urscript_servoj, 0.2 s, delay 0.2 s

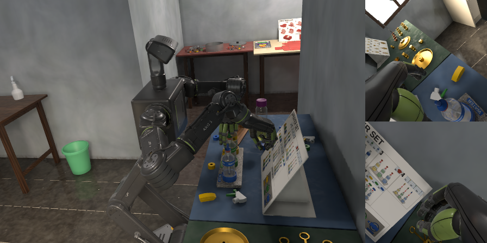R joints 83 73 -54 121 79 -81 34, 449 -290 1112, 10 2 -99, 97 21 11, 4, tips 15 37 125, 24 56 125, 6 56 125, -10 40 66, -21 40 60. L joints 81 22 -69 117 95 -69 -9, 307 -68 1032, -1 -7 -100, 20 98 -7, 96, tips 15 12 123, 23 -106 124, 6 -105 125, -10 -40 66, -21 -39 59. Torso joints 407. Base. Camera 408 -1219 1642, -22 89 -41, 98 19 -11
servoj([1.4454, 1.2762, -0.9373, 2.1163, 1.3715, -1.4129, 0.6011]) # right
rq_move(245) # right
set_thumb([0.015, 0.037, 0.125]) # right
set_index([0.024, 0.056, 0.125]) # right
set_middle([0.006, 0.056, 0.125]) # right
set_ring([-0.010, 0.040, 0.066]) # right
set_little([-0.021, 0.040, 0.060]) # right
servoj([1.4081, 0.3898, -1.2070, 2.0464, 1.6662, -1.1993, -0.1515]) # left
rq_move(0) # left
set_thumb([0.015, 0.012, 0.123]) # left
set_index([0.023, -0.106, 0.124]) # left
set_middle([0.006, -0.105, 0.125]) # left
set_ring([-0.010, -0.040, 0.066]) # left
set_little([-0.021, -0.039, 0.059]) # left
set_torso([0.407])
set_base([0.000, 0.000, 0.0000])

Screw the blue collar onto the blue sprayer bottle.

servoj([1.4471, 1.2748, -0.9368, 2.1175, 1.3716, -1.4156, 0.6030]) # right
set_thumb([0.015, 0.038, 0.125]) # right
set_middle([0.006, 0.055, 0.126]) # right
set_ring([-0.010, 0.040, 0.065]) # right
servoj([1.4308, 0.5422, -1.1336, 2.1456, 1.8091, -1.2486, -0.2222]) # left
rq_move(89) # left
set_thumb([0.015, -0.009, 0.124]) # left
set_index([0.024, -0.081, 0.125]) # left
set_middle([0.006, -0.083, 0.125]) # left
set_base([0.000, 0.000, -0.0003])
